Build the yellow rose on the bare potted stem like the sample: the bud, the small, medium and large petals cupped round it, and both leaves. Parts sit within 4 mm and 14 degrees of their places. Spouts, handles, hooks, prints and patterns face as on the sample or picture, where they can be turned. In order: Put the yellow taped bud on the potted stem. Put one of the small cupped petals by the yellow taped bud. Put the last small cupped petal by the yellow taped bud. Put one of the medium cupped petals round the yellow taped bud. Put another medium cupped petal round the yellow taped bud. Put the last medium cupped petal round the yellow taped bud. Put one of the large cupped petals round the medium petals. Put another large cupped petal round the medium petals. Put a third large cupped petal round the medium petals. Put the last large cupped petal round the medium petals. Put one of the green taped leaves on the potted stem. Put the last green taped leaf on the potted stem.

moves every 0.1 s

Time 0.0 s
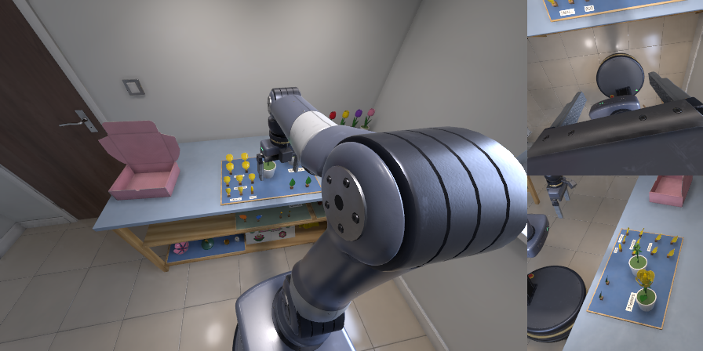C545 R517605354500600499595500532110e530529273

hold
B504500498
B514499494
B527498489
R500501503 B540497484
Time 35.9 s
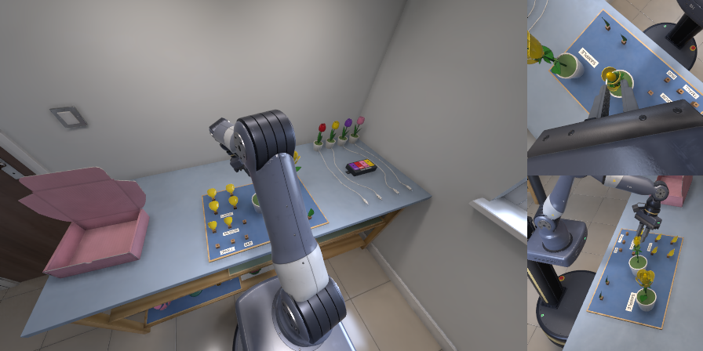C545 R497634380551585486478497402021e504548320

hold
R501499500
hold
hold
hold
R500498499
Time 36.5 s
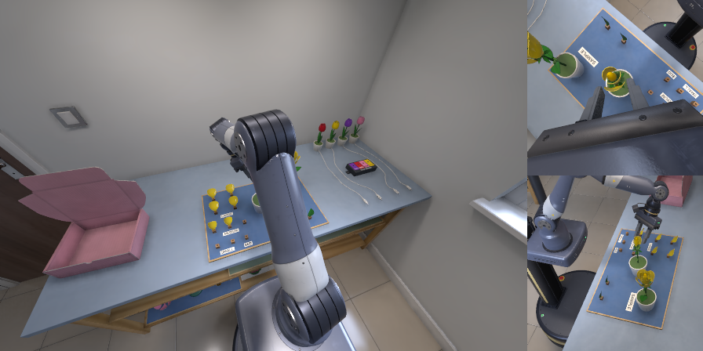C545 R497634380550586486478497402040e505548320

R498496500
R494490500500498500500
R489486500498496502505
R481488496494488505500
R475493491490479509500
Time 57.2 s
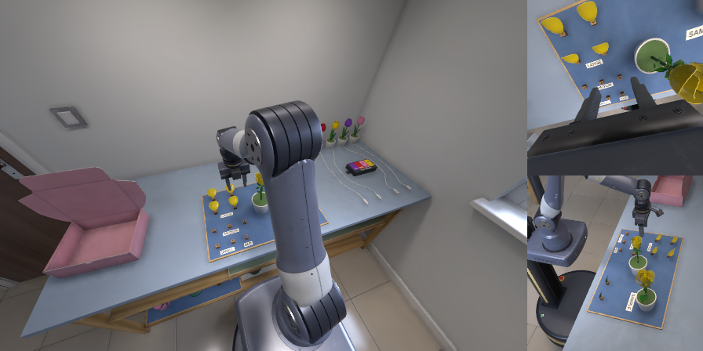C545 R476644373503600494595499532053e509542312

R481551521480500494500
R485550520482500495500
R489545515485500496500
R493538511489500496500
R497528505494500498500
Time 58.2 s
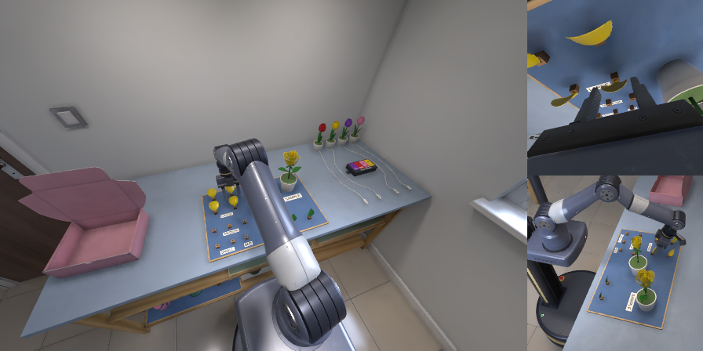C545 R467676383514591460595499532053e493578342

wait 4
R501498499
hold
hold
hold
R501500499500500500497
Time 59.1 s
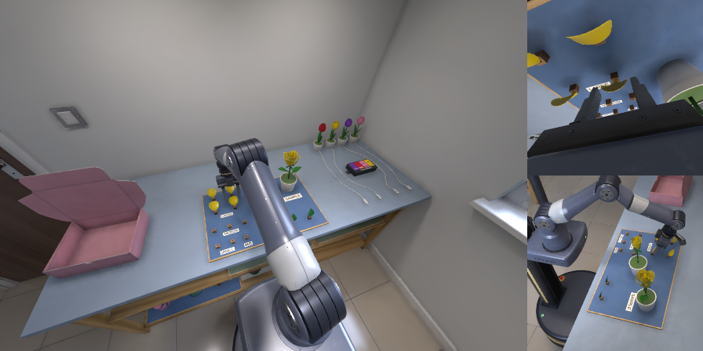C545 R467676382514591461595499532053e493578342

R501500498500500500497
R501500498500500500497
hold
R501500500500500501497
hold
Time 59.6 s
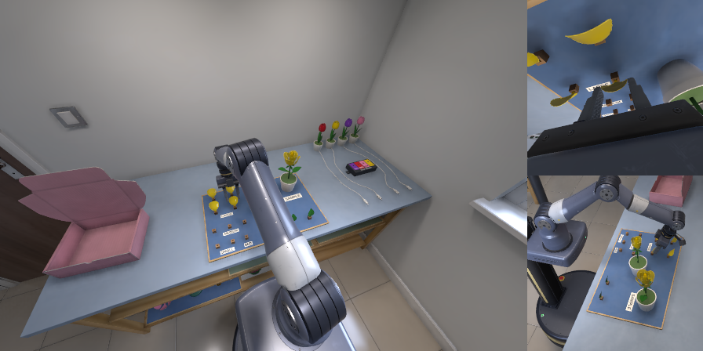C545 R468676382513591460595500532044e493578342

R501499500500500500497
hold
R501497499501500500497
R501494500
R501488500501503498497
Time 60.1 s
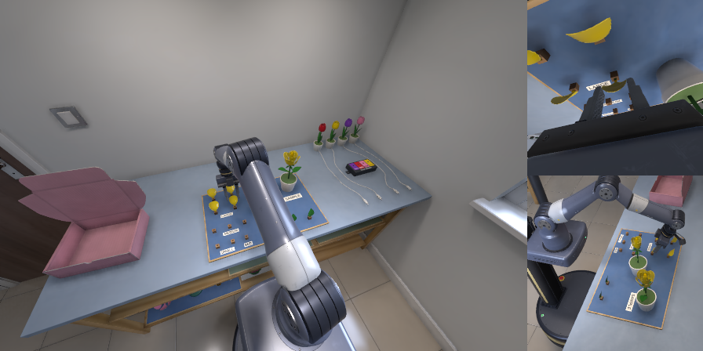C545 R468675382514591461595499531041e494577341

R501482500502508495497
R501477501504517490497
R501473503506526485497
R503470504508531482497
R504468504510533480497
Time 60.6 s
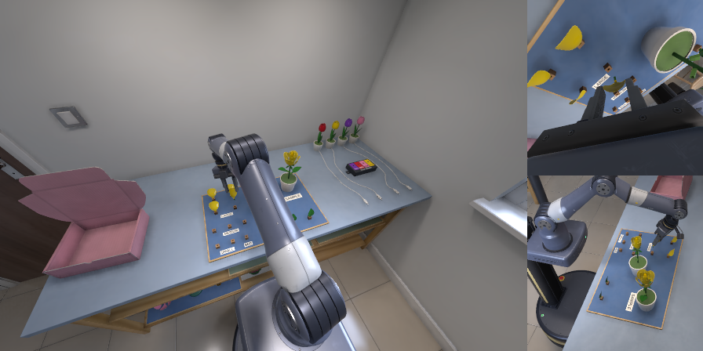C545 R468661384521591464596474489037e494572338

R505466504512535480497
R506467504513535480497
R508469504513534480497
R510471503514534481497
R512471503516535481497
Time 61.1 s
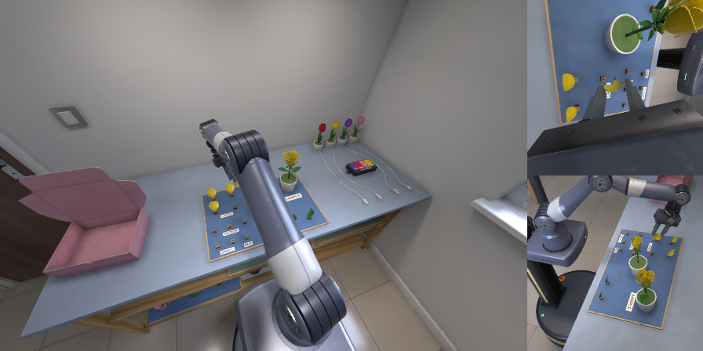C545 R472644387534589470553456428034e493568335

R513472502517535482497
R515475501517534482497
R518477500518534482497
R521481499519533484497
R522485497518531485497
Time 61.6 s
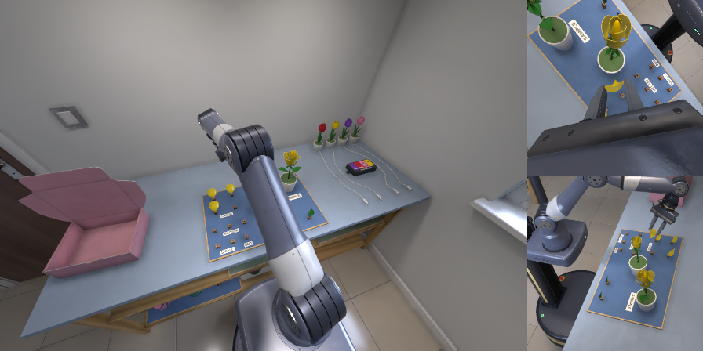C545 R481632387545586475485480403031e496562331

R522490495516526487497
R521495494513521490497
R519501494509514494497
R515505494505507497497
R510505495502503499497
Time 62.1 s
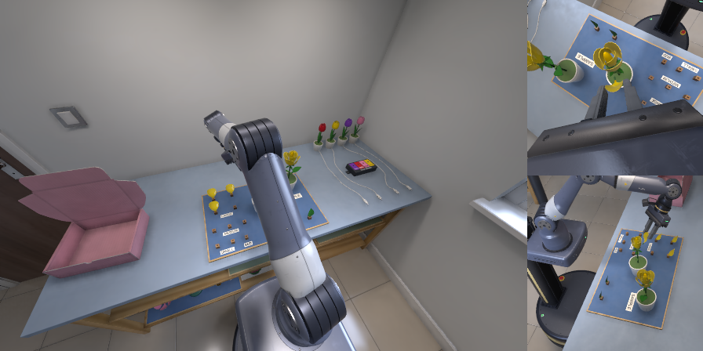C545 R490632384549584477456501410029e500556328

R506502497500501500497
R503501499500500500497
R501500499500499500497
R500499499500499500497
R501499499500500500497
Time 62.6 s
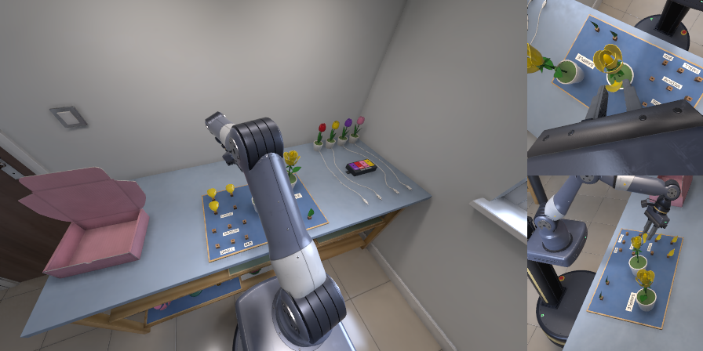C545 R491632384550584477456501410028e500556327

R501499499500500500497
R501500499499500501497
R501500499498500502497
R502500499498500502497
R503500498498500502497
R503501498498501502497
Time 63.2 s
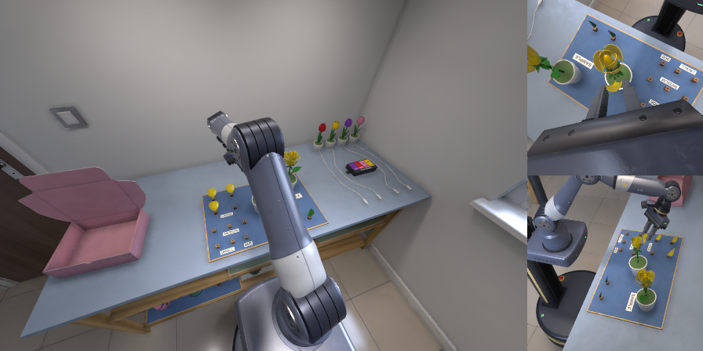C545 R491633384547584474456497410027e501556328

R503501498499501502497
R503502498500500501497
R504502498500500500497
R505503497500500500497
R505503497500500500497
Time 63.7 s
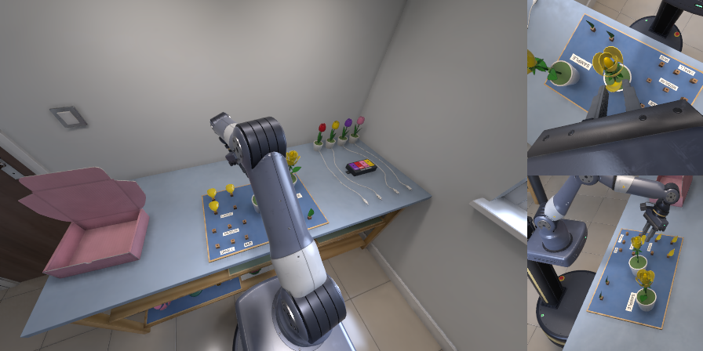C545 R493634383546585473456495411027e502555328

R505503497500500500497
R505503497500500500497
R505503498500500500497
R504502498500500500497
R503501499500500500497
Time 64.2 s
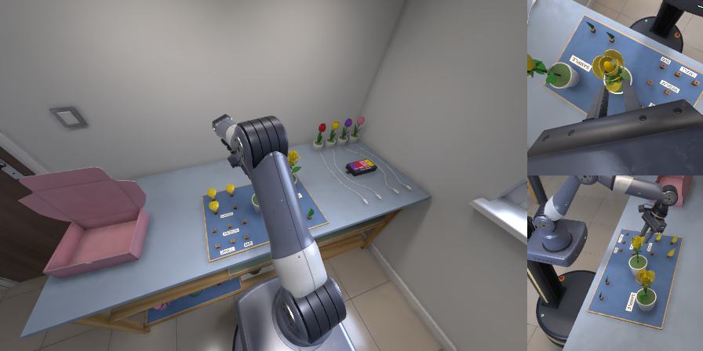C545 R495635382546584472456495411026e503555328

R502501499500500500497
R501501499500500500497
R501500499500500500497
R501500499500500501522
R501500500
hold
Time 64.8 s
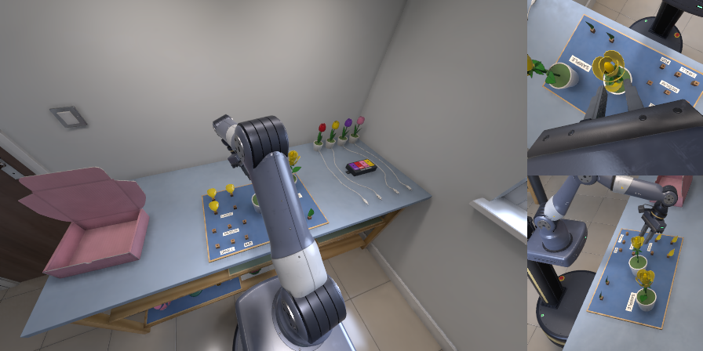C545 R495636382546584472456495411036e503555328

R500499500
hold
hold
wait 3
R500498500
R498497501
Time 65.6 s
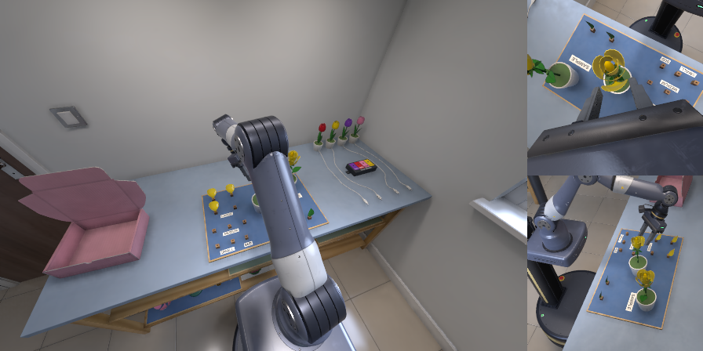C545 R494635383546585472456495411048e503555328

R493494503500499500500
R488491504498496501500
R480492505494489505500
R474497504490481509505
R469502502486475512500
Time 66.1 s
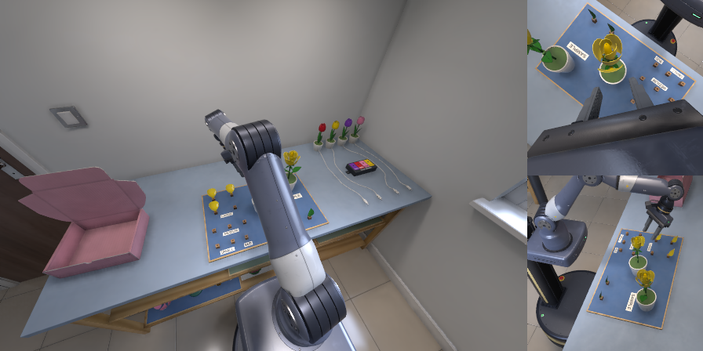C545 R485633385544585472472484405053e499559330

R469506499484472514500
R468511497484469516500
R469514496485469517500
R471516495485469517500
R473519494486469517500
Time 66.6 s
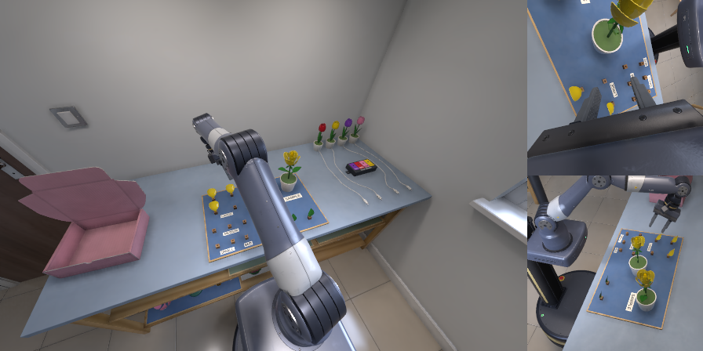C545 R468639384535588469534457416053e492567333

R473521493487468517500
R475523492487468517500
R476525492488468518500
R478527491488468519500
R480529490489468519500
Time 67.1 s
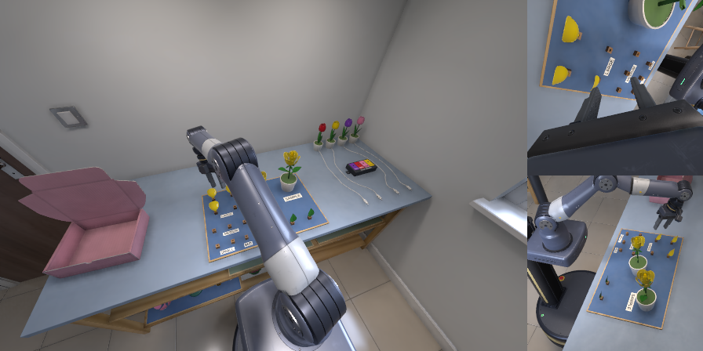C545 R454653380525590465586463465053e486574335

R482530491490468519500
R485530492491470518500
R488529493493472517500
R492525494494476515500
R496521495496480512500
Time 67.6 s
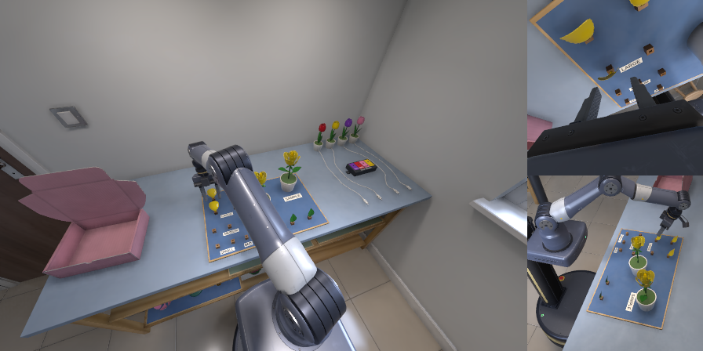C545 R446669376516591461598492520053e483580337

R499518497498488508500
R500514498499495504500
R501509499
R501504499
R501501499500500500500
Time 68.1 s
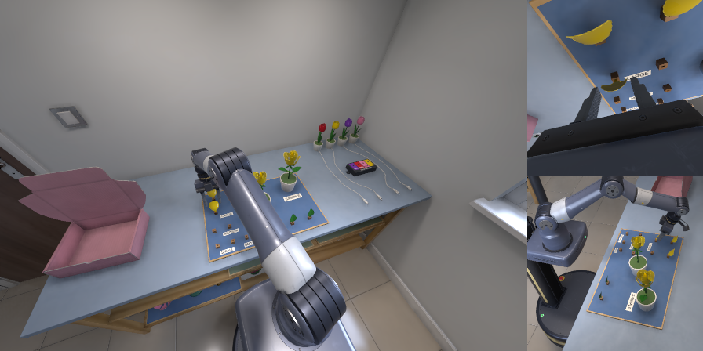C545 R445676375513591461595500532053e482583338

hold
hold
hold
R501499499500500500497
R501500499500500500497
R501500499500500500497
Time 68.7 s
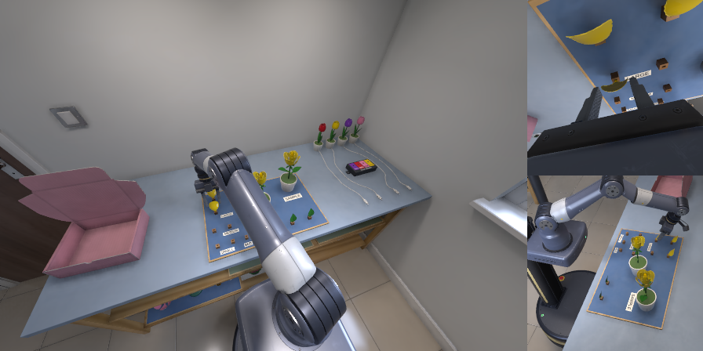C545 R445676375513591460595500532050e482583338

hold
R501499499500500500497
hold
R501499499500500500497
hold
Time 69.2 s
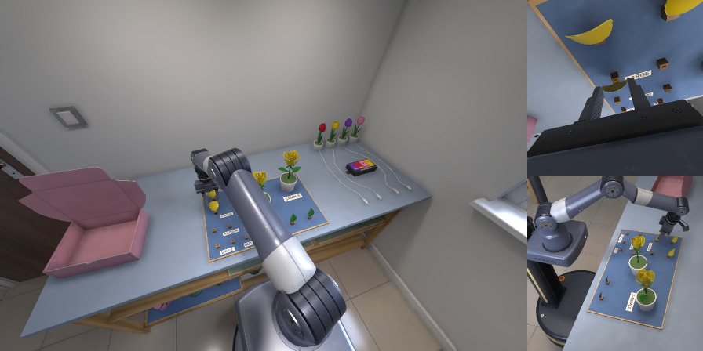C545 R445676375514591460595500532043e482583338

R501497499500500500497
R501494500500500501500
R501487500500498502497
R503479502500495503497
R509472506498486508497
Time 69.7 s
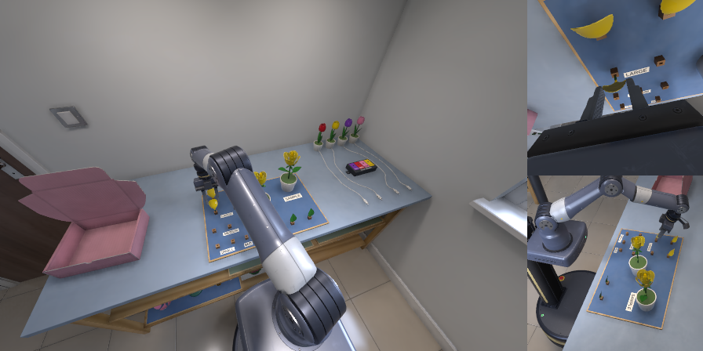C545 R445671375513591461594502535039e483580337

R516469510496477514497
R523467514496471517497
R527467518496469519497
R530469519496469520497
R533470520497468520497
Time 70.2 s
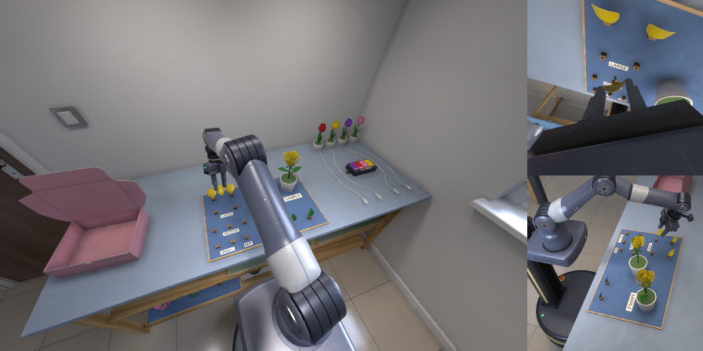C545 R457654384504591458559532574036e494572338

R535470520498468520497
R537471519499469520497
R538473518499469521497
R539474517500469521497
R540476516501469521497
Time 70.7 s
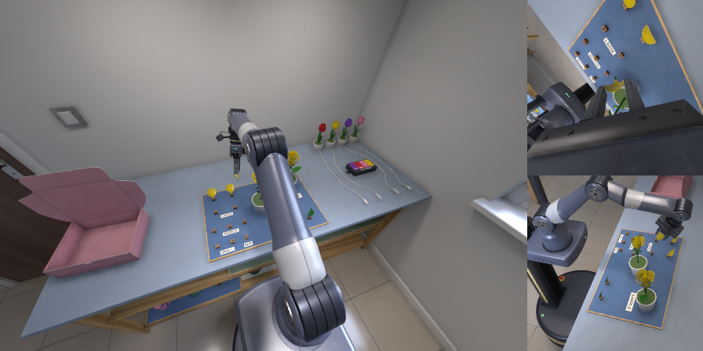C545 R477639394494589455493544589033e507569342

R541477513502469522497
R542480509502469522497
R541482505503469522497
R540486499504469522497
R536492492504471521497
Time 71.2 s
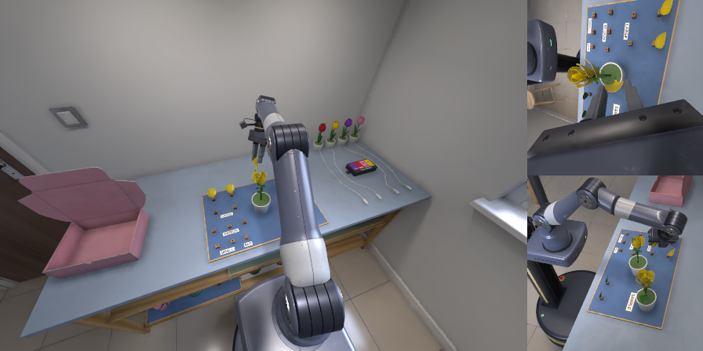C545 R498629399483586453431523568030e520566343

R530499485504475518497
R520504481504481514497
R509507481503488508497
R502508484501495504497
R498506490500498501497
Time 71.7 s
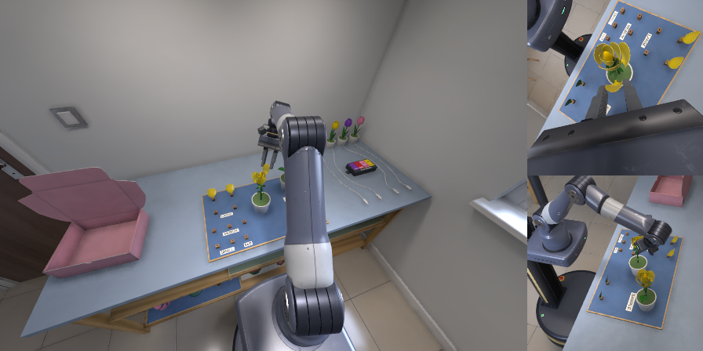C545 R507632390477584451410502544029e526559337

R499503495500500500497
R499501498500500500497
R500500499500500500497
R500499499500500500497
R501499499500500500497
R501499499500500500497
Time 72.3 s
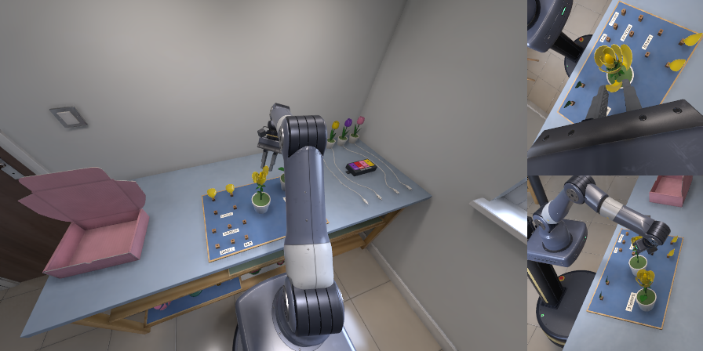C545 R507632389478584451410502544027e526558337

R500500499501500499497
R499501498502501499497
R498501497501501499497
R498501496501500499497
R498502496501500499497
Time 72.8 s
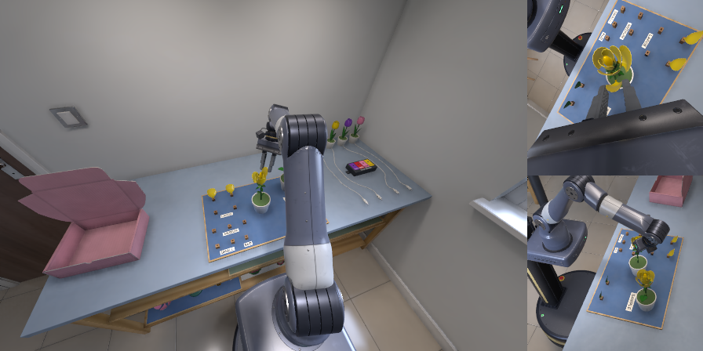C545 R506633388479586453411503545027e525557336

R499502496500500500497
R499502495500500500497
R499503495500500500497
R498503495500500500497
R499504495500500500497
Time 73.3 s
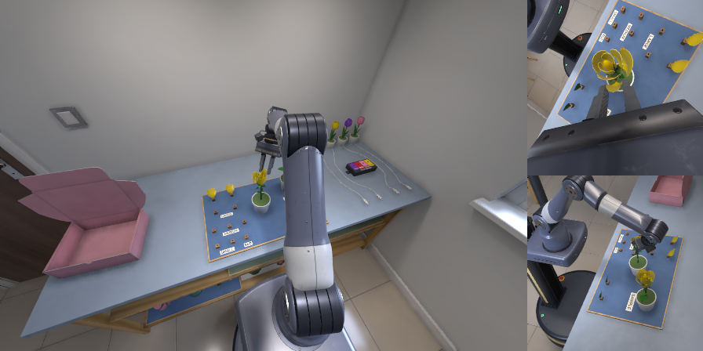C545 R505635386479586453411503545026e525556335

R499503495500500500497
R499503496500500500497
R500502497500500500497
R500501498500500500497
R500501499500500500497
R500501499500500500497
R500501498500500500522
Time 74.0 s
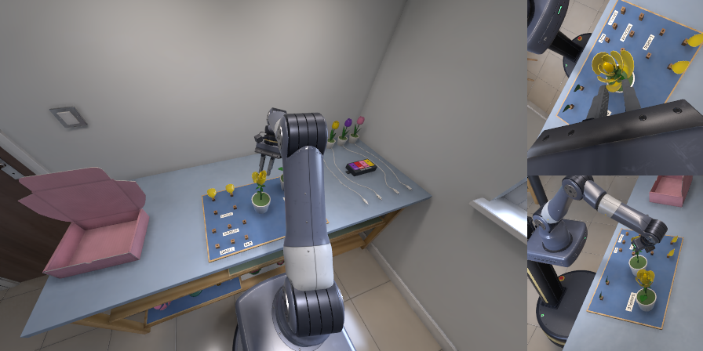C545 R505636386479585453411502545026e525555334

R501500499
hold
hold
hold
R501498501
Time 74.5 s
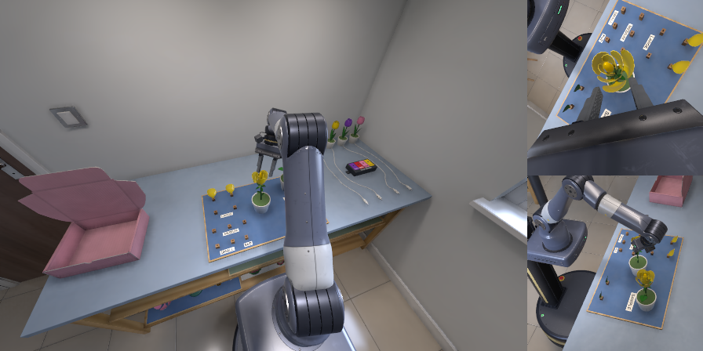C545 R505636385479585453411503545048e525555334

R502496503
R504493508500501499500
R504490513500504498505
R500490521500512493500
R493492526500520488500
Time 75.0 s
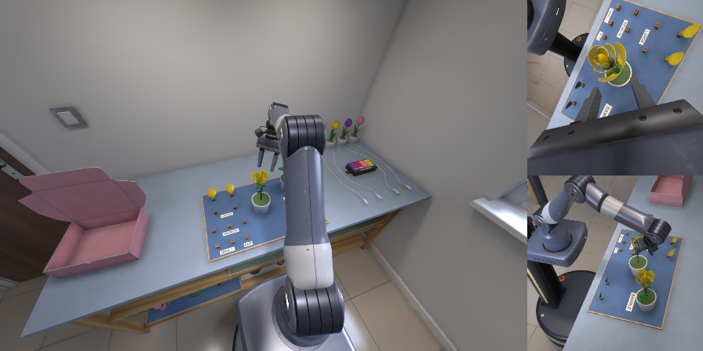C545 R506632392479587454415507552053e525558337

R484498526500526484500
R477504523500531482500
R472509518501533482500
R470514514501534483500
R468518509502535484500
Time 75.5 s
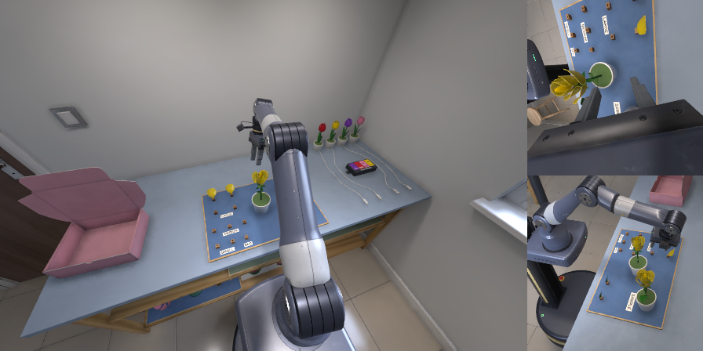C545 R493635404486593465462528588053e517566342

R467521507503535484500
R468523503503535485500
R468525502503535487500
R470526500504535488500
R470529498504536488500
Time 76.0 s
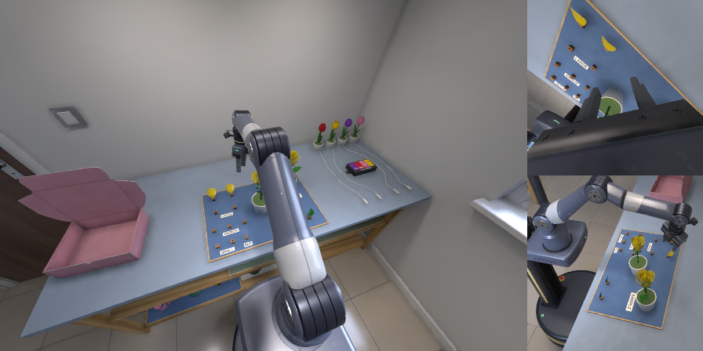C545 R476649406493597477532524592053e506569342

R472531496505537489500
R475531496505536491500
R479530496505534492500
R483531496505533493500
R488527496505529494500
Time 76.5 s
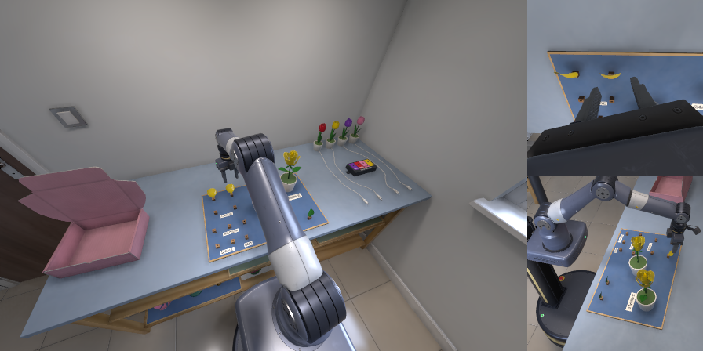C545 R462666404501599488585506553053e497574341

R493523496504523496500
R497519497503514498500
R500516498502506499500
R501509499501502500500
R501504498
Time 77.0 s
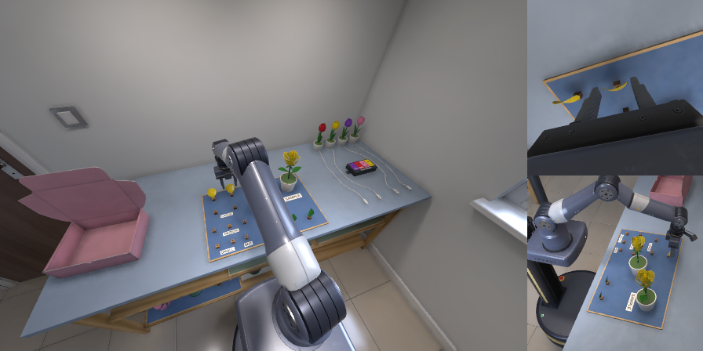C545 R460676403503600493595499532053e494577342

hold
hold
hold
R501500500500500500497
R501501499500500500497
R501500499500500500497
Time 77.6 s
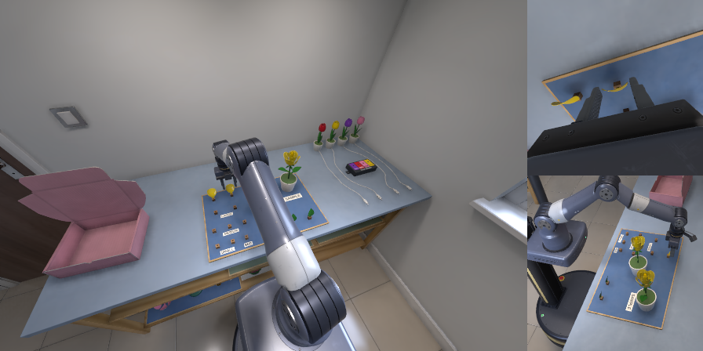C545 R460677403503600493595500532050e494577342

hold
R501499500500500500497
R501499499
R501499499500500500497
hold
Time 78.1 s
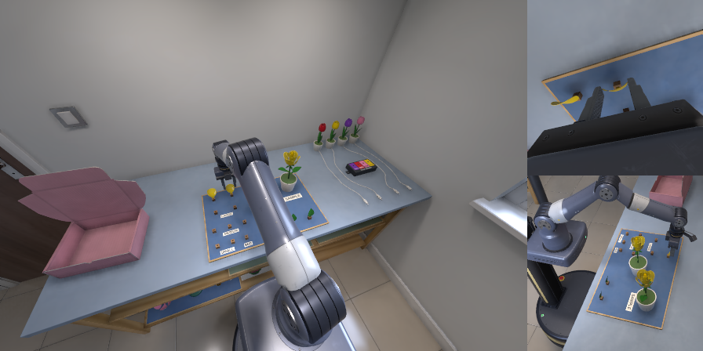C545 R460677403503600493595500532043e494577342

R501497500500500500497
R501494500500500500497
R502485499501500500497
R504476496503502499497
R509468488508506497497
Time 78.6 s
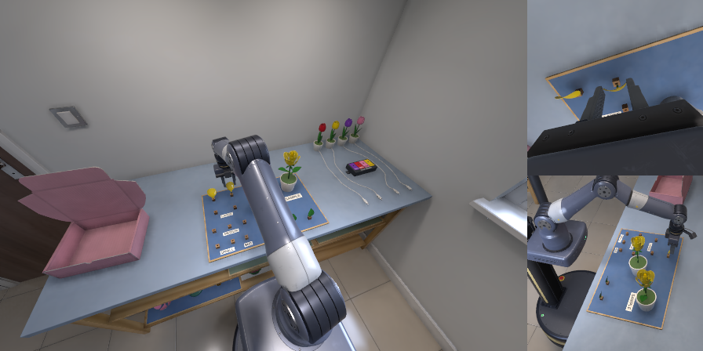C545 R461671402504600495595498531039e494573339

R514462479514511495497
R517459471519514494497
R519458465522516494497
R520459461524517495497
R520462460524516496497
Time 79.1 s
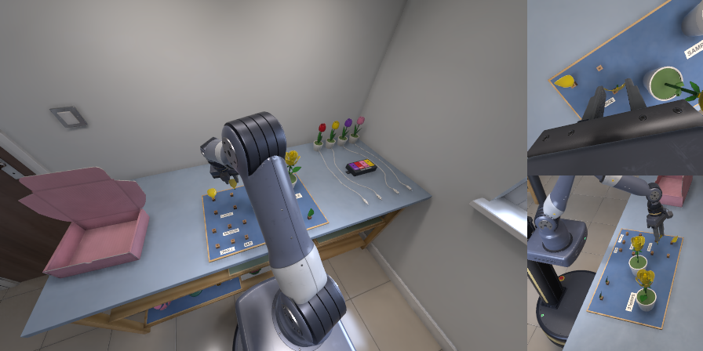C545 R470650387516595528598483502036e501546314

R523463459524516498497
R526465461524516500497
R531467464525516501497
R535473471524514501497
R538482482521512502497
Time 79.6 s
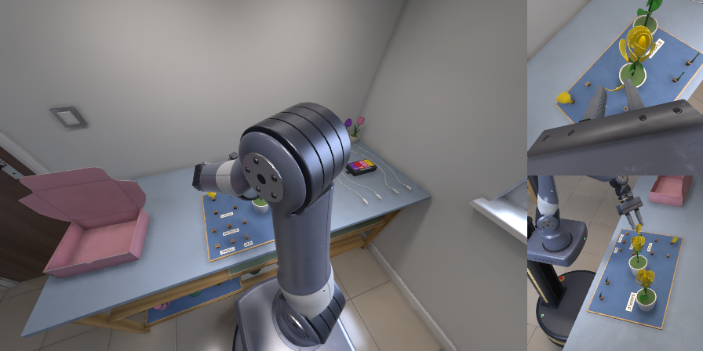C545 R484632368529573561594490468033e514533288

R536492494516509502497
R526502504509505501497
R516507509504502500497
R508506508501501500497
R503503504500500500497
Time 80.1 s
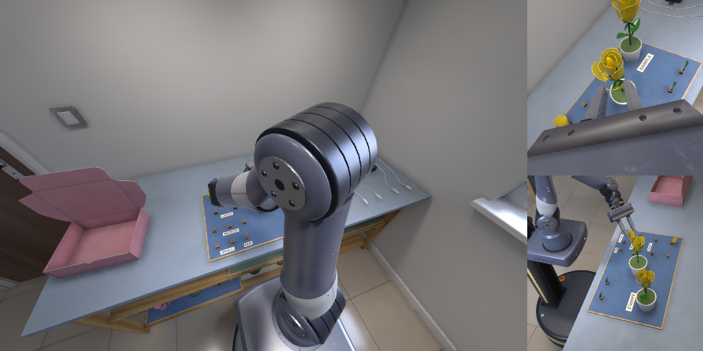C545 R496632368533563570591498459030e516532286

R501501501500500500497
R501500500500500500497
R501500500500500500497
R501500500500500500497
R500499500500500500497
R500499500500500500497
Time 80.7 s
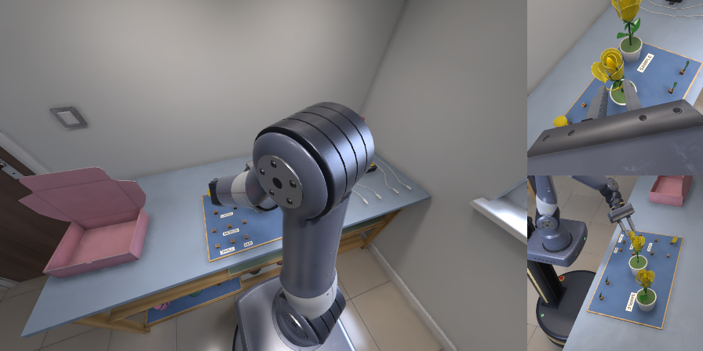C545 R496632369533563570591498459028e516532286

R501500500500501500497
R502501501500503501497
R502501502500504501497
R502502503500503501497
R502503503500502500497
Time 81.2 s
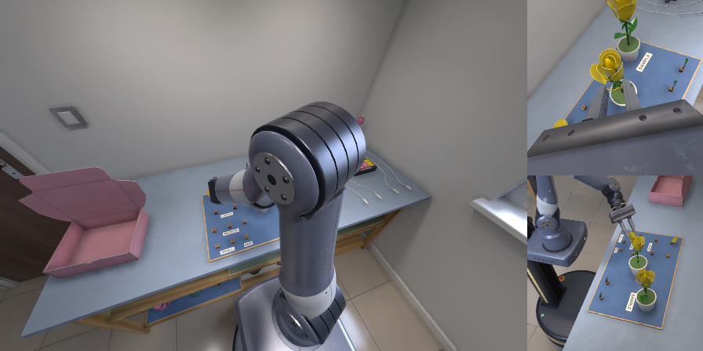C545 R497633370536564568589499454027e515532288

R502502503500501500497
R503502504500500500497
R503503504500500500497
R503504504500500500497
R503504504500500500497
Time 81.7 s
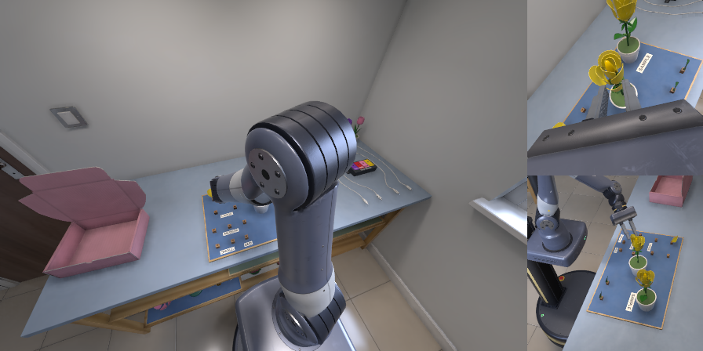C545 R498634372537563568589498454026e514533290

R503504504500500500497
R502503503500500500497
R502502502500500500497
R501502501500500501497
R501501500500500501497
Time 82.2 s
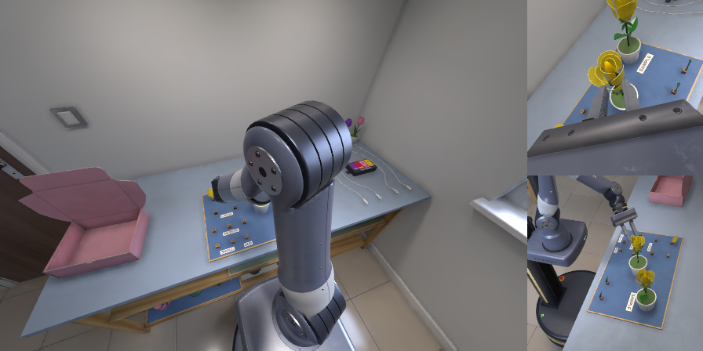C545 R498635373536563568589499454026e513533291

R501501500499500500497
R501501500499500500497
R501501500500500500497
R502501500500500500497
R502501500500500500497
